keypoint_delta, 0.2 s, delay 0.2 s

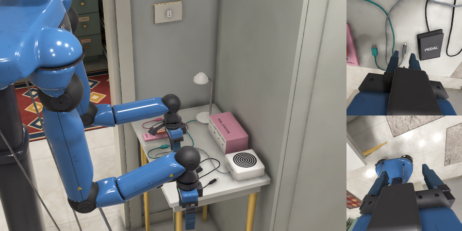R 39 1162 1148, 0 100 0, 18 0 -98, 94. L 6 1262 1597, 8 100 2, 29 0 -96, 31. Base. Camera 2037, 0 57 82, 100 0 0

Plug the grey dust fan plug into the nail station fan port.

R500500500 L500527500 B500500500
